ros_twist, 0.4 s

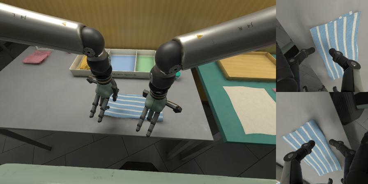R 379 -53 82, -2 1 -100, -89 45 2, 35, tips 0 -27 145, 23 101 131, 0 26 147, -23 102 129. L 426 151 83, -8 0 -100, 90 -44 -7, 34, tips 0 27 145, 23 -103 129, 0 -25 146, -23 -102 129. Base. Head 3 52. Camera 130 4 558, 61 3 -79, 5 -100 0

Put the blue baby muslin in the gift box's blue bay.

right_twist: {linear: {x: 0.008, y: 0.046, z: 0.001}, angular: {x: -0.02, y: -0.08, z: -0.63}}
right_gripper: {position: 0.035}
right_thumb: {thumb_x: 0.000, thumb_y: 0.000, thumb_z: 0.000}
right_index: {index_x: 0.000, index_y: 0.000, index_z: 0.000}
right_middle: {middle_x: 0.000, middle_y: 0.000, middle_z: 0.000}
right_ring: {ring_x: 0.000, ring_y: 0.000, ring_z: 0.000}
left_twist: {linear: {x: 0.062, y: -0.044, z: 0.001}, angular: {x: -0.05, y: 0.03, z: -0.63}}
left_gripper: {position: 0.034}
left_thumb: {thumb_x: 0.000, thumb_y: 0.000, thumb_z: 0.000}
left_index: {index_x: 0.000, index_y: 0.000, index_z: 0.000}
left_middle: {middle_x: 0.000, middle_y: 0.000, middle_z: 0.000}
left_ring: {ring_x: 0.000, ring_y: 0.000, ring_z: 0.000}
cmd_vel: {linear: {x: 0.000, y: 0.000}, angular: {z: 0.000}}
head: {pan: 0.00, tilt: 0.00}
